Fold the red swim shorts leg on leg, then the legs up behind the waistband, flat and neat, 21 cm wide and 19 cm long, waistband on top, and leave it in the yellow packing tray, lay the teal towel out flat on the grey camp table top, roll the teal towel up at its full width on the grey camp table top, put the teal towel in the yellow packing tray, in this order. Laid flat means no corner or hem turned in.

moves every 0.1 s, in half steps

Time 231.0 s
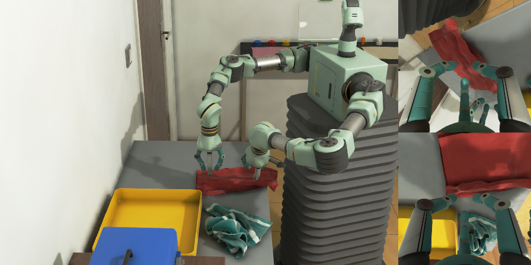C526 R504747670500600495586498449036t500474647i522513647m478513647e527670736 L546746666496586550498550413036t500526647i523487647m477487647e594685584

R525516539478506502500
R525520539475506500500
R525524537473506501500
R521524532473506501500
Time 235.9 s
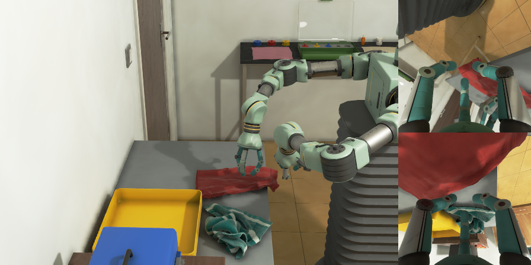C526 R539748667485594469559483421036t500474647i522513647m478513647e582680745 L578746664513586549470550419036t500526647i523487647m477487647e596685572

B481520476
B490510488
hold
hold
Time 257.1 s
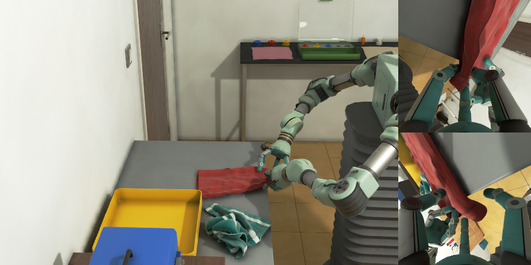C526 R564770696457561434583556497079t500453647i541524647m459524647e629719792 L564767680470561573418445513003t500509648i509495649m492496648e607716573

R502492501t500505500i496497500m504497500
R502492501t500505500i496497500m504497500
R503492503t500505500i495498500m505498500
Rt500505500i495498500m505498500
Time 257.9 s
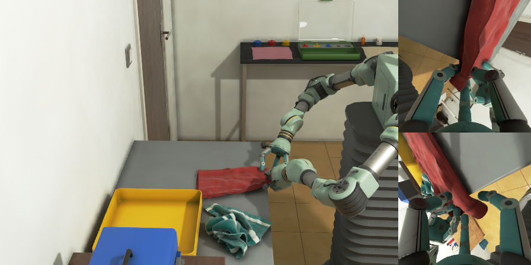C526 R564768697457561434583556497055t500465647i531518647m469518647e629717793 L564767680470561573418445513003t500509648i509495649m492496648e607716573

R504492505t500506500i495497500m505497500
R501492504t500506500i495497500m505497500
R501492504t500506500i495497500m505497500
R503494503t500506500i495497500m505497500
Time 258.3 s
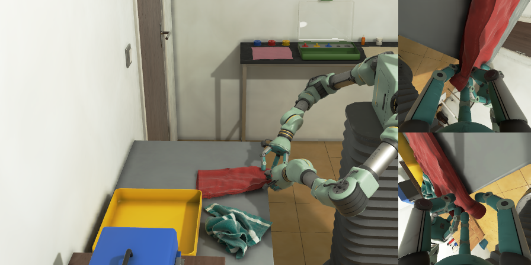C526 R564767698457561434583556497042t500473647i526515647m474515647e629716794 L564767680470561573418445513003t500509648i509495649m492496648e607716573

R504496505t500506500i495497500m505497500
R505498505t500506500i495497500m505497500
R504498505t500506500i495497500m505497500
R505498505t500506500i495497500m505497500
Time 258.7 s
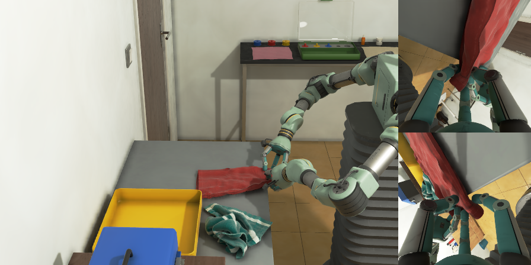C526 R565767699457561434583556497028t500480647i520512647m480512647e630715794 L564767681470561573418445513003t500509648i509495649m492496648e607716573

R504496505t500506500i495497500m505497500
R505496505t500506500i495497500m505497500
R505496505t500506500i495497500m505497500
R505496505t500506499i494496499m505497499
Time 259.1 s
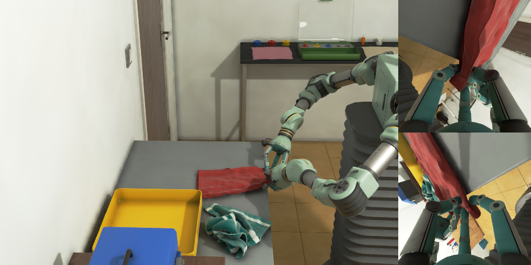C526 R565767700457561434583556497016t500487647i515509647m485509647e630715795 L564767681470561573418445513003t500509648i509495649m492496648e607716573

Rt500506499i494496499m506497499
R504498505t500506499i494496499m505497499
R505498505m505497500
R505498505t500506499i494496499m505497499
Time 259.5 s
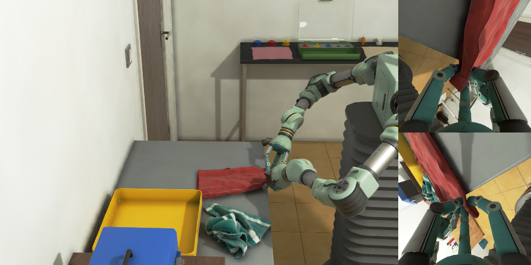C526 R565767701457561434583556497008t500491648i512507648m489506648e631715796 L564767681470561573418445513003t500509648i509495649m492496648e607716573

R505496505t500502499i497498498m506497499
Ri497498498m507496499
Rm507496499
Rm508496498
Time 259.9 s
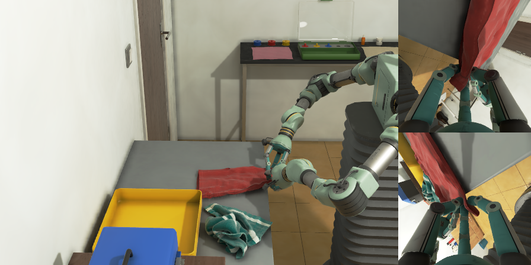C526 R566767702457561434583556497007t500490648i513508648m490505649e631715796 L564767681470561573418445513003t500509648i509495649m492496648e607716574

R502498501m509496498
Rt500513493i483490490m518491488
Rt500523486i470483478m530484475
Rt500530479i462478466m537480462
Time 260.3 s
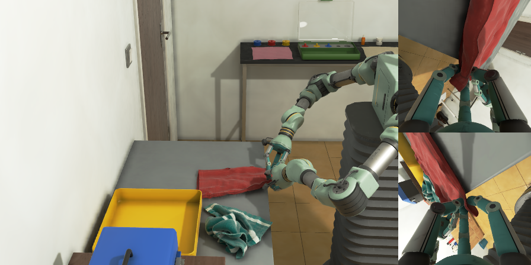C526 R566767702457561434583556497002t500493646i512507648m494501648e631715796 L564767681470561573418445513003t500509648i509495649m492496648e607716574

Rm536482464
Rm535482465
hold
R501492502 L499492498
R499484502 L498484499
R492470502 L492470500
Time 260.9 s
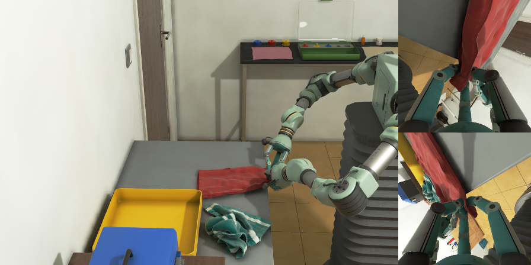C526 R565766702457561434583556497001t500493646i511507648m494501647e631714796 L564766681470561573418445513003t500509648i509495649m492497648e607716574

R486460504 L485458500
R482450503502500499500 L480448501499498502500
R480446503 L477446500
R476444504 L475444500
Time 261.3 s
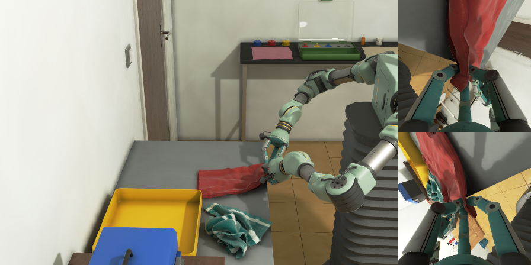C526 R562759702457562434583556498001t500493646i511507648m494501647e628710797 L561759681469562573418444513003t500509648i509495649m492497648e605712574

R474444505 L473444501e472456503
R474446505e475460499 L471442502e471454506
R472446503 L471444502
R472446503 L471444502
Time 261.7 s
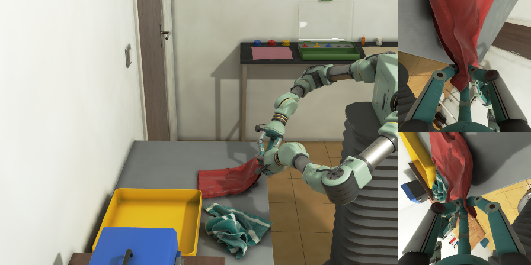C526 R558750702457562434583556498001t500493646i511507648m494501647e625704797 L556750682469562572418444513003t500509648i509495649m492497648e600705574

R470446504 L469446502
R470446504 L467446501
R468446505 L467446501
R468446505 L467446501
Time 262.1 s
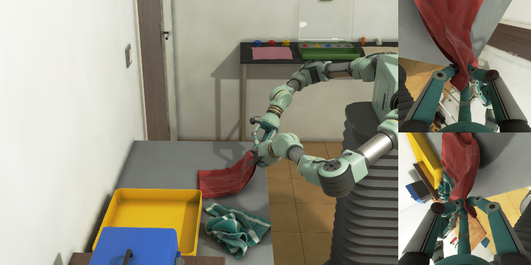C526 R552742703457562434583555498001t500493646i511507648m494501647e621698797 L550742682469562572418444513003t500509648i509495649m492497648e597699575

R466448505 L465446501
R466448505 L466448503
R462450506 L463448502
R462450504 L463448502
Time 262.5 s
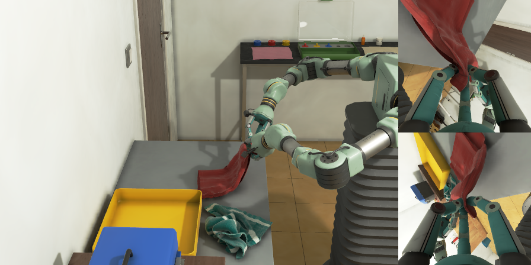C526 R546733704457562434583555498001t500493646i511507648m494501647e618693795 L544733683469562572418444513003t500509648i509495649m492497648e594694577

R462452504 L461448502
R462452504 L463452502
R466456505 L466456503
R472464503500502500500 L471466502
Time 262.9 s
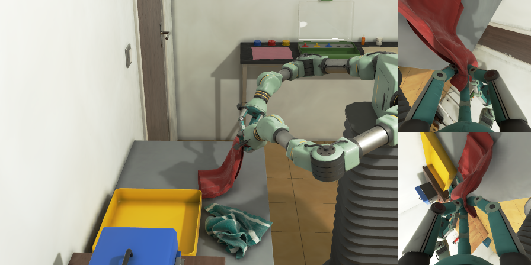C526 R539726704457562434583555498001t500493646i511507648m494501647e614689793 L537726683469562572418444513003t500509648i509495649m492497648e591689580

R480474503 L480474501
R490484503 L489484499
hold
hold
